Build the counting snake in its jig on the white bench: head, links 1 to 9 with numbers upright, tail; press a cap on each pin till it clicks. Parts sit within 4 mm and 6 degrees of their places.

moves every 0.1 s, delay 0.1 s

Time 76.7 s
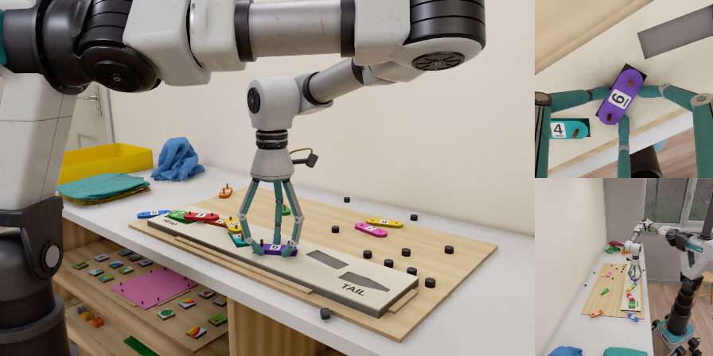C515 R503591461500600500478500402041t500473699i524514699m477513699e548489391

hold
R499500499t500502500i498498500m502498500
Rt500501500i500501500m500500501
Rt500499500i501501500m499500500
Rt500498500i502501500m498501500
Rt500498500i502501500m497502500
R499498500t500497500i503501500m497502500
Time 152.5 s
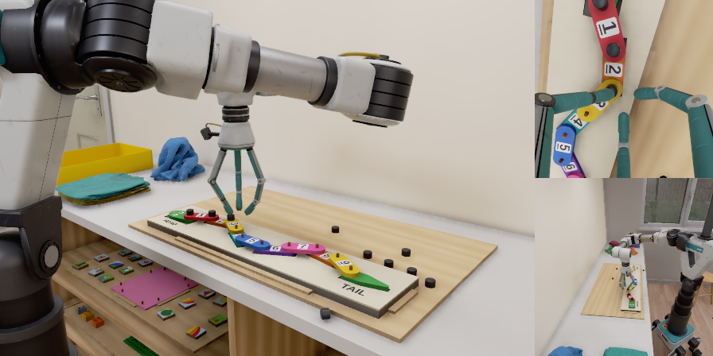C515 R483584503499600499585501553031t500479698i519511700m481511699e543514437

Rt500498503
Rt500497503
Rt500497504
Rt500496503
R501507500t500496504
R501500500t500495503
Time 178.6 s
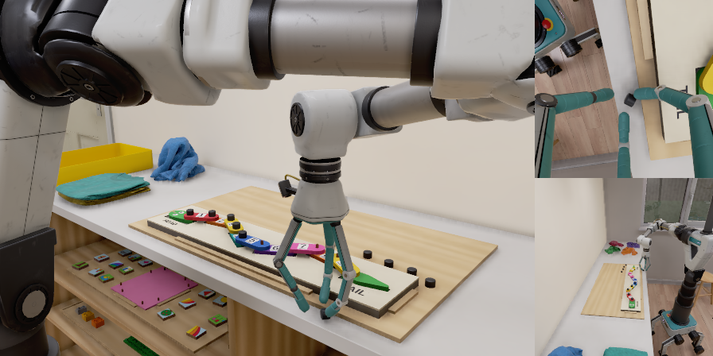C515 R519593412500600500599500511029t500479699i518511699m482511699e553496334

R499506499t500503499i495497499m504497499
R499507499t500499500i500500501m500500501
R499506500t500499501
R499505500t500498501i503502501
R499503500
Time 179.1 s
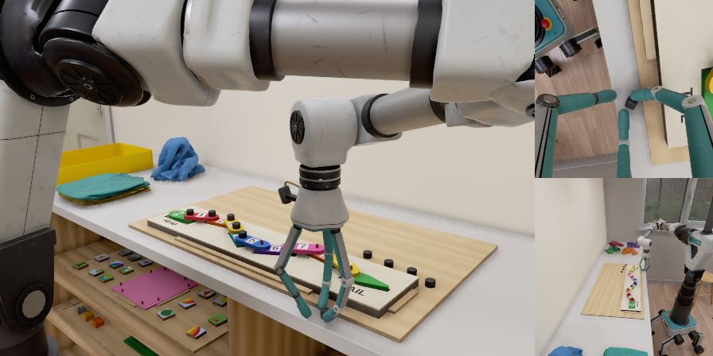C515 R519596411500600500599500511024t500481699i516509700m484509700e553496334

hold
hold
R500501498500498500500t500503500i499500501m503498500
R500500497500496500500t500505500i497499501m505497500
Rt500505500i497499501
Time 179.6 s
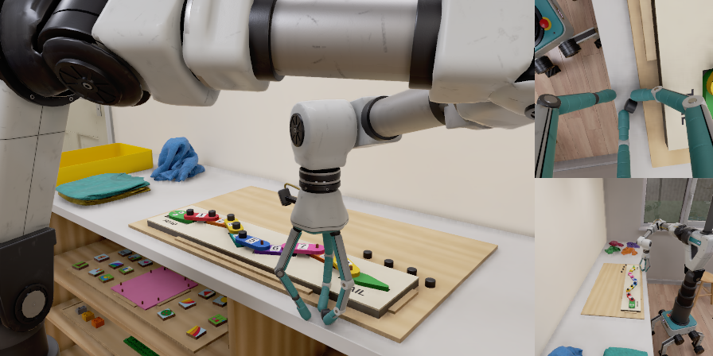C515 R519596411500600500599500512022t500483700i515508699m485509700e553497334

R500500498t500503499i497499499m504498498
Rt500501499m503499498
Rt500501500i497499500m502500500
Ri496500500
hold
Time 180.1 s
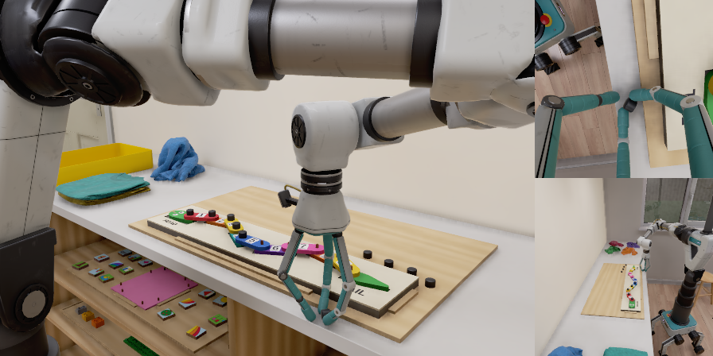C515 R519597411500600500599500515016t500487699i514507700m487507700e553496334

Rm503500499
Ri495499499
Rm504500499
Ri494499499
hold
R498496500m505500499
R499491500i494500499
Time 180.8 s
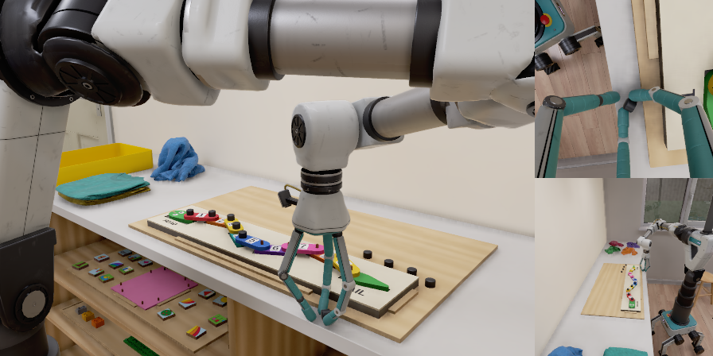C515 R519597411500600500599500515016t500487699i513507700m487507700e553496334

R499484502501501500500i493500499
R500474509504506501500m506499499
R502463520508512502500i493499498
R505461535513521505500m507499498
R508467550518528508500
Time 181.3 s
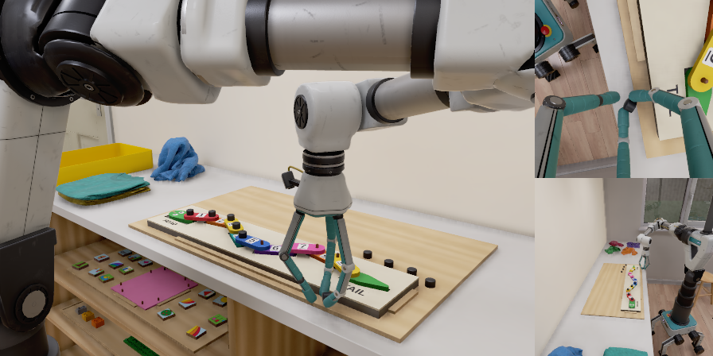C515 R520588415499600505600501507016t500487699i512507700m486507700e552494332

R510479560521534511500m508499498
R512490566523537514500
R512496568523538518500i493499497m508499497
R512500568523538520500m509499497
R512501569522537523500i492498497
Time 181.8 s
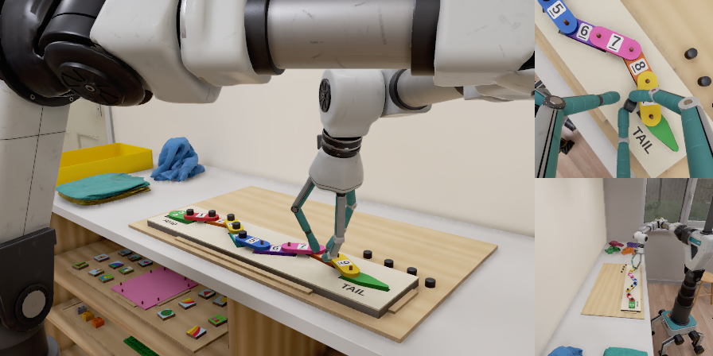C515 R525581441492593535591521464016t500487699i513507700m487507700e552493332

R512502569522535525500
R511503569521533528500m509499497
R511506569521532530500
R510512568520529532500i491498497e504531527
R509521565518526532500m509499497e503537530
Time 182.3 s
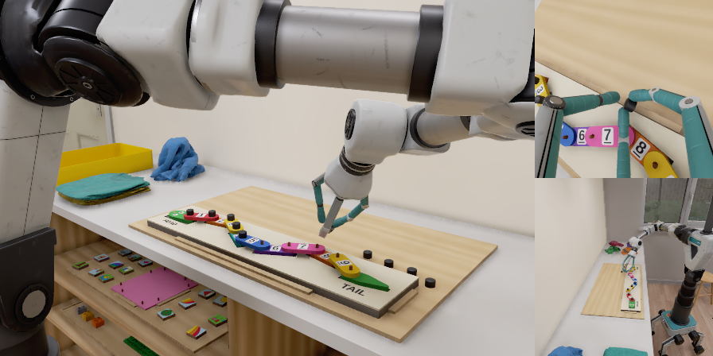C515 R530582471485574565552562441015t500487699i513507700m487507699e554500338

R509526556515521528500i490499497e499543527
R508526542512516521500m510498498
R506522526508511513500i490499498
R503517512i489499498
R500511505m511498497
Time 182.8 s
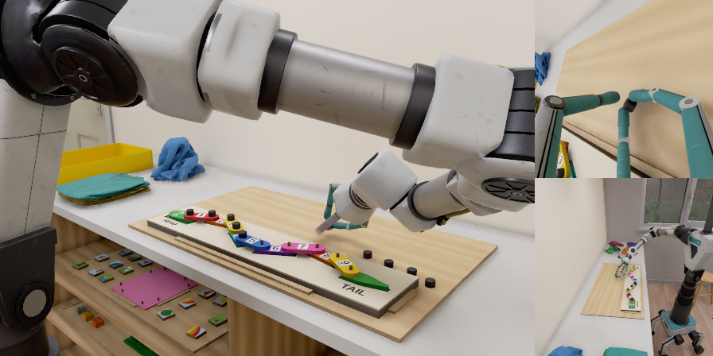C515 R534590490481555581513583446015t500487699i513507700m487507700e554515348

R497507502
R497504501t500499500i489498497
hold
Ri488498496
Rm512498496
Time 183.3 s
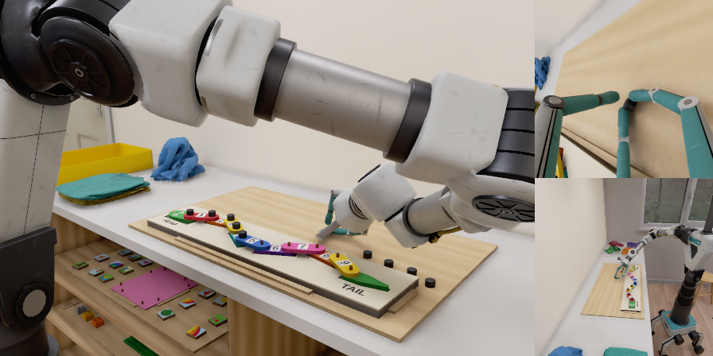C515 R534593491482554582512584447016t500486699i513507700m487507700e553520348

hold
hold
Ri488499496
hold
R497497501i487499496m513498496
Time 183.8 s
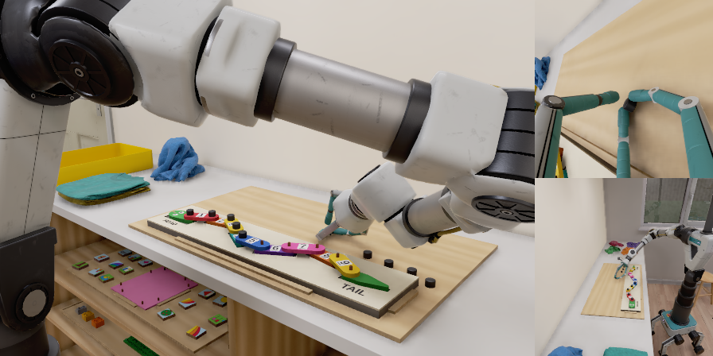C515 R534593491482554582512584447015t500486699i513507700m487507700e553520348

hold
hold
R498497500
Rm513498495
hold
Ri486498495
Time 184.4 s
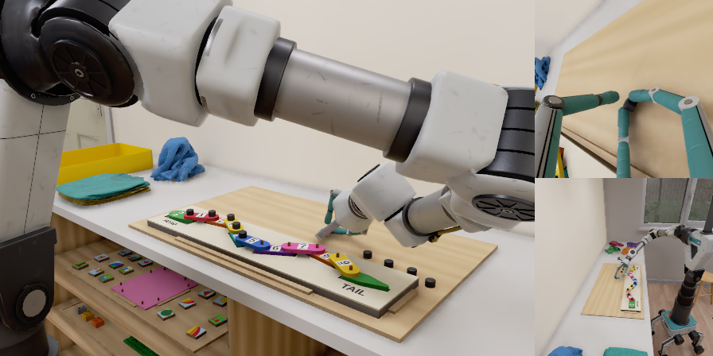C515 R534592491482554582512584447015t500486699i513507700m488507700e553520348

hold
Rm514499496
hold
Ri486499496
Rt500494500i492502496m509502496
R498499501t500491500i495505497m505504497
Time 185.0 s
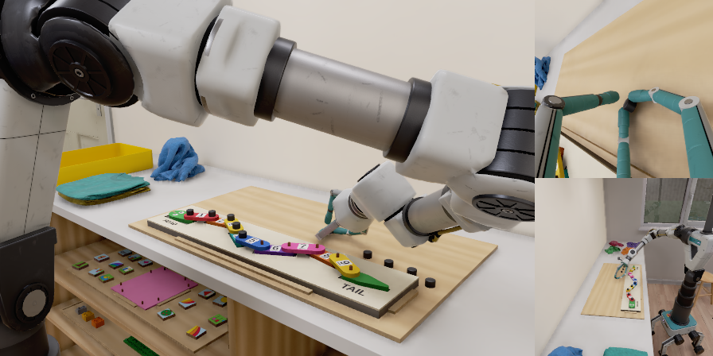C515 R534592491482554582512584447015t500486699i512507699m487507699e553520348

Ri497505497m504504497
Ri497503498m503503498
Ri499502499m502502499
R498498500i500502500m501501499
R498496498i501502500m500501500
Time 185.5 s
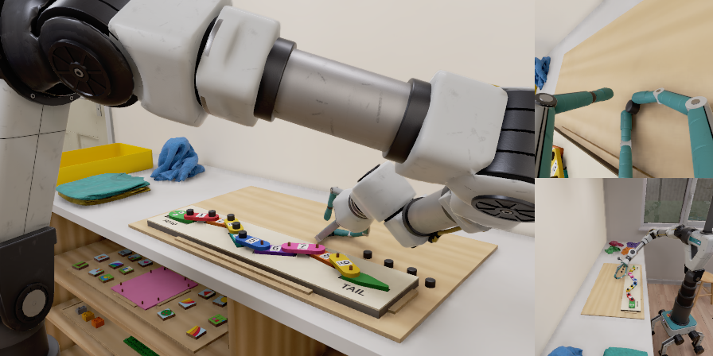C515 R534592491482554582512584447026t500477699i513511697m486512697e553520349

R499493495i501501501m499501501
R500490491i502500501m498500501
R500488489i503499501m497500501
R499488490498500500500i504499501m496499501
R498489496495500499500i503499501
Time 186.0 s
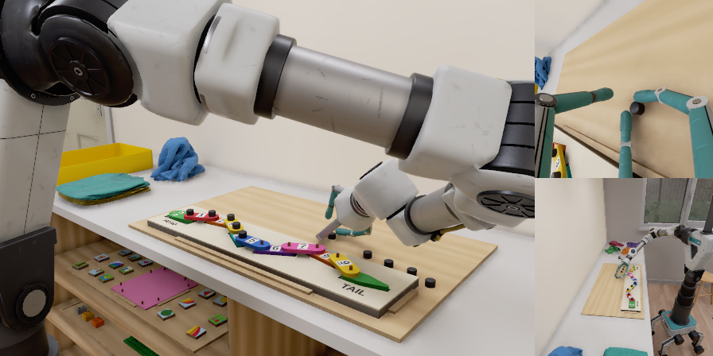C515 R535591488482554582512584447029t500477699i516512698m484512698e553518346

R496489501490499498500e507481513
R495488505483500496500e508483522
R497488506477500494500e507490528
R499488508470501492500e506497542
R501489510465501490500
